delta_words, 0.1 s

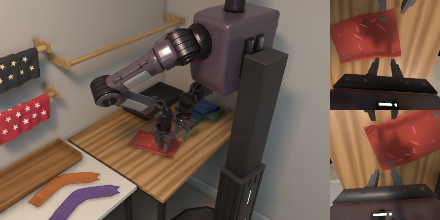R 102 963 1259, -12 99 5, -79 -13 60, 34. L 13 963 1156, -2 99 16, 79 12 -61, 33. Base. Camera 1822, 1 54 84, 100 -3 0

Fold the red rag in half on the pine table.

R left 1 down 11 away 5 tipnear 1 ccw 7 tipright 2 L right 21 down 10 near 1 tipnear 1 ccw 8 B500500500
